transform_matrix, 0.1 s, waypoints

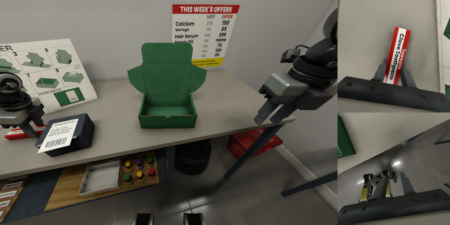R 336 -265 147, 7 0 -100, 1 -100 0, 35. L 401 514 17, -5 22 -97, 98 21 0, 35. Base. Head 0 42. Camera 124 0 363, 74 0 -67, 0 -100 0
right matrix: 0.998 0.013 0.067 0.336 0.013 -1.000 0.003 -0.265 0.067 -0.002 -0.998 0.147; gripper: 0.035
left matrix: -0.208 0.977 -0.051 0.401 0.952 0.214 0.220 0.514 0.226 -0.003 -0.974 0.017; gripper: 0.035
base: 0.000 0.000 0.000
head: 0.002 0.735

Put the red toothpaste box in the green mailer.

left matrix: -0.208 0.977 -0.052 0.404 0.952 0.214 0.220 0.508 0.226 -0.004 -0.974 0.055; gripper: 0.025
base: 0.000 0.000 -0.001
head: 0.015 0.735
